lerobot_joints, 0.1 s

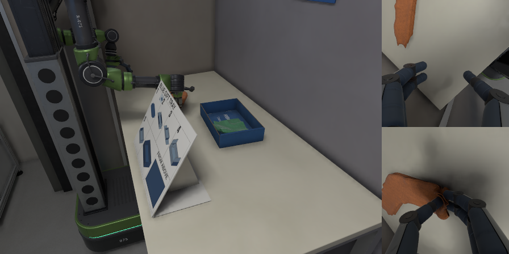R joints -1 -8 86 66 -70 86, 435 -65 30, 11 39 -91, -25 -88 -41, 0, tips 0 -11 146, 12 5 147, -12 5 148. L joints 8 -48 133 16 -100 21, 189 204 113, 37 4 -93, -78 -52 -34, 66, tips 0 42 146, 12 -41 146, -12 -41 147. Torso joints 748. Base. Camera 156 -1223 625, 24 81 -53, 95 -30 -4
{"right_j1.pos": -1.2, "right_j2.pos": -7.8, "right_j3.pos": 86.0, "right_j4.pos": 66.4, "right_j5.pos": -70.0, "right_j6.pos": 86.5, "right_grip.pos": 0, "right_thumb_x.pos": 0.0, "right_thumb_y.pos": -10.7, "right_thumb_z.pos": 145.9, "right_index_x.pos": 11.5, "right_index_y.pos": 4.7, "right_index_z.pos": 146.6, "right_middle_x.pos": -11.5, "right_middle_y.pos": 5.4, "right_middle_z.pos": 147.5, "left_j1.pos": 8.5, "left_j2.pos": -48.5, "left_j3.pos": 133.2, "left_j4.pos": 16.0, "left_j5.pos": -100.0, "left_j6.pos": 20.7, "left_grip.pos": 52, "left_thumb_x.pos": 0.0, "left_thumb_y.pos": 42.0, "left_thumb_z.pos": 145.7, "left_index_x.pos": 11.5, "left_index_y.pos": -41.2, "left_index_z.pos": 146.4, "left_middle_x.pos": -11.5, "left_middle_y.pos": -40.9, "left_middle_z.pos": 146.5, "t1.pos": 747.5, "forward.pos": 0.0, "left.pos": 0.0, "turn_left.pos": 0.0}

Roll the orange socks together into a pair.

{"right_j1.pos": -1.1, "right_j2.pos": -8.0, "right_j3.pos": 85.8, "right_j4.pos": 67.1, "right_j5.pos": -69.4, "right_j6.pos": 85.9, "right_grip.pos": 0, "right_thumb_x.pos": 0.0, "right_thumb_y.pos": 7.2, "right_thumb_z.pos": 137.0, "right_index_x.pos": 11.5, "right_index_y.pos": -6.9, "right_index_z.pos": 140.9, "right_middle_x.pos": -11.5, "right_middle_y.pos": -9.1, "right_middle_z.pos": 140.6, "left_j1.pos": 8.5, "left_j2.pos": -48.5, "left_j3.pos": 133.2, "left_j4.pos": 16.0, "left_j5.pos": -100.0, "left_j6.pos": 20.7, "left_grip.pos": 53, "left_thumb_x.pos": 0.0, "left_thumb_y.pos": 42.0, "left_thumb_z.pos": 145.7, "left_index_x.pos": 11.5, "left_index_y.pos": -41.3, "left_index_z.pos": 146.3, "left_middle_x.pos": -11.5, "left_middle_y.pos": -41.0, "left_middle_z.pos": 146.4, "t1.pos": 747.5, "forward.pos": 0.0, "left.pos": -0.1, "turn_left.pos": 0.0}
